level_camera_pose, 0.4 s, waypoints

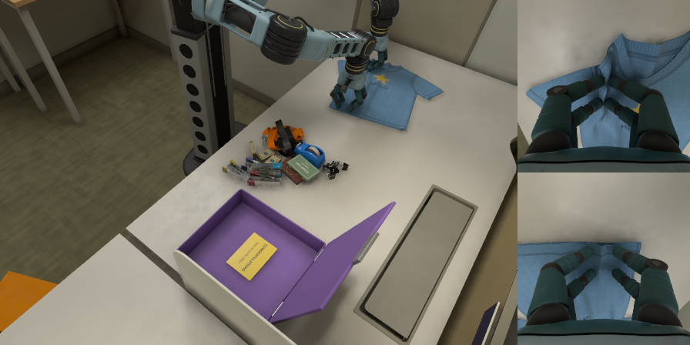R 291 796 965, 0 100 0, -87 0 49, 24, tips 18 -21 130, 19 19 130, -19 20 130, -19 -19 130. L 410 798 1184, 0 100 0, 87 0 -49, 1, tips 19 12 126, 19 -6 125, -19 -8 126, -19 8 126. Base. Camera 1563, 0 77 64, 100 0 0
R573699491500600500413500549024t500500500i500500500m500500500r500500500 L603700546500600500587500451001t500500500i500500500m500500500r500500500 B500500500

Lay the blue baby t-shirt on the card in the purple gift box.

R573700491500600500413500549031t500498501i500504501m500503501r500496501 L603701546500600500587500451000t500499501i500501501m500503500r500497500
